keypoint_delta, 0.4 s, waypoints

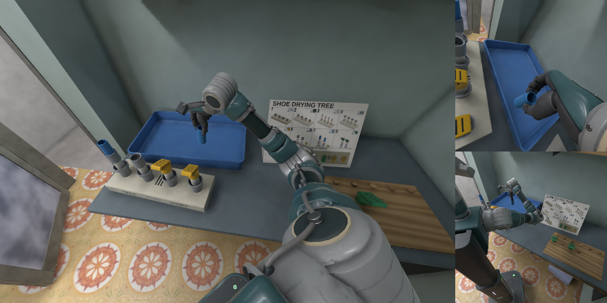R -100 402 470, -5 100 0, -57 -3 82, 24, tips 15 27 124, 23 65 125, 6 67 125, -10 43 55, -22 42 50. Base. Head -37 48. Camera 1476, 0 75 66, 100 0 0

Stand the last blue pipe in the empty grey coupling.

R347466462503499513510501482t500512497i500495499m500495498r500500500l501499501 B500500500
